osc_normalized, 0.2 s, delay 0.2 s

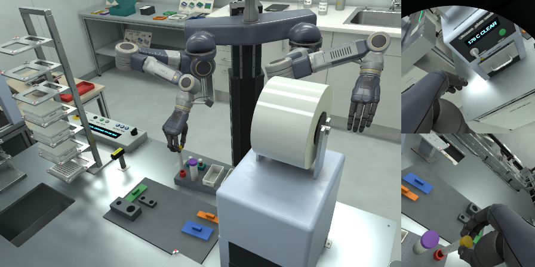R 369 -319 175, 4 -4 -100, 83 -56 6, 13, tips 16 33 124, 24 61 124, 6 62 125, -10 43 56, -22 42 50. L 462 270 305, 0 0 -100, -87 50 0, 96, tips 15 12 123, 21 -106 124, 4 -106 125, -13 -107 122, -28 -104 102. Base. Camera 1340 -206 898, -82 -2 -57, 3 100 -8

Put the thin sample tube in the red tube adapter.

[0.000, 0.001, -0.016, -0.003, 0.004, 0.000, 1.00, 0.000, 0.000, 0.000, 0.000, 0.000, 0.000, 0.000, 0.000, 0.000, 0.000, 0.000, 0.000, 0.000, 0.000, 0.000, 0.000, 0.000, 0.000, 0.000, 0.000, 0.000, -1.00, 0.000, 0.000, 0.000, 0.000, 0.000, 0.000, 0.000, 0.000, 0.000, 0.000, 0.000, 0.000, 0.000, 0.000, 0.000, 0.000, 0.000, 0.000]
